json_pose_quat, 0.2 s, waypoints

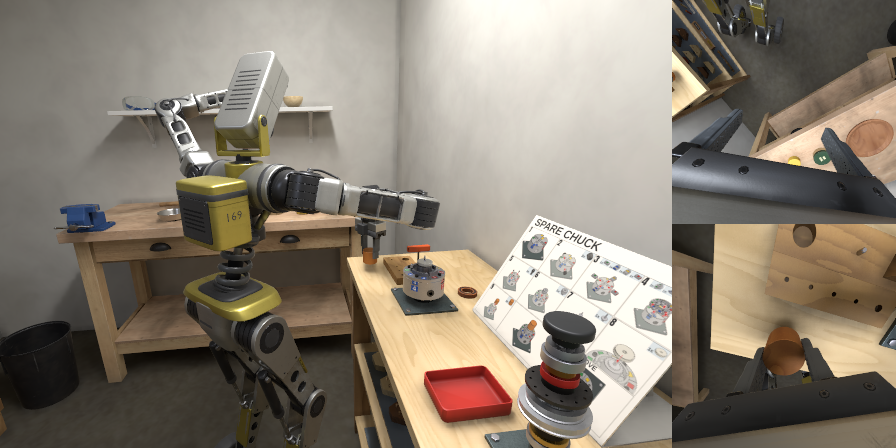R 408 -170 63, 0 0 -100, -27 -96 0, 48. L 331 316 410, 0 0 -100, 0 100 0, 110. Base. Camera -552 -799 509, 74 60 -28, 62 -78 -3
{"right": {"position": [0.408, -0.170, 0.063], "rotation": [0.001, -0.990, 0.138, -0.001], "gripper": 0.048}, "left": {"position": [0.331, 0.316, 0.410], "rotation": [0.000, 0.001, -1.000, 0.000], "gripper": 0.110}, "base": [0.000, 0.000, 0.000]}

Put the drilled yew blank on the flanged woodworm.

{"right": {"position": [0.406, -0.178, 0.113], "rotation": [-0.003, -0.993, 0.122, -0.001], "gripper": 0.038}}
